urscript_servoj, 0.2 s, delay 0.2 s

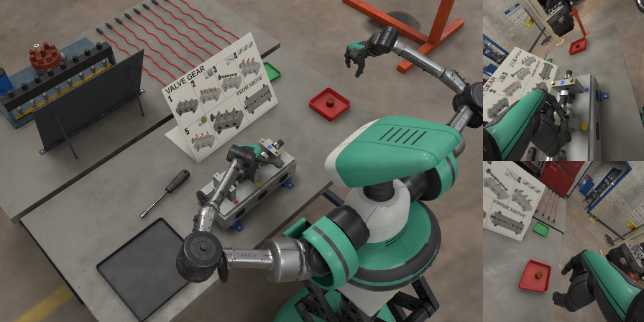R joints 112 87 -77 114 -103 86 -140, 472 -399 250, 0 0 -100, 97 -25 0, 23, tips 15 21 125, 15 73 125, 6 44 74, -10 40 66, -21 39 59. L joints 134 60 -118 127 98 -47 14, 426 94 153, -1 0 -100, -61 79 1, 0, tips 17 -35 106, 19 -55 109, 6 -45 63, -11 -43 56, -22 -42 50. Torso joints 226. Base. Camera -263 698 1404, 47 -38 -80, -65 -76 -2
servoj([1.9489, 1.5150, -1.3471, 1.9915, -1.7971, 1.4952, -2.4410]) # right
rq_move(194) # right
set_thumb([0.015, 0.021, 0.125]) # right
set_index([0.015, 0.073, 0.125]) # right
set_middle([0.006, 0.044, 0.074]) # right
set_ring([-0.010, 0.040, 0.066]) # right
set_little([-0.021, 0.039, 0.059]) # right
servoj([2.3404, 1.0450, -2.0531, 2.2236, 1.7109, -0.8222, 0.2417]) # left
rq_move(255) # left
set_thumb([0.017, -0.035, 0.106]) # left
set_index([0.019, -0.055, 0.109]) # left
set_middle([0.006, -0.045, 0.063]) # left
set_ring([-0.011, -0.043, 0.056]) # left
set_little([-0.022, -0.042, 0.050]) # left
set_torso([0.226])
set_base([0.000, 0.000, 0.0000])

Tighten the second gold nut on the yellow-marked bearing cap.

servoj([1.9524, 1.5156, -1.3440, 1.9924, -1.7951, 1.4994, -2.4420]) # right
rq_move(195) # right
set_ring([-0.010, 0.040, 0.065]) # right
set_little([-0.021, 0.039, 0.060]) # right
servoj([1.9548, 0.9534, -1.6817, 1.9136, 2.1936, -1.1524, -0.8479]) # left
set_thumb([0.018, -0.043, 0.103]) # left
set_index([0.020, -0.047, 0.103]) # left
set_torso([0.225])
set_base([0.000, 0.000, 0.0003])
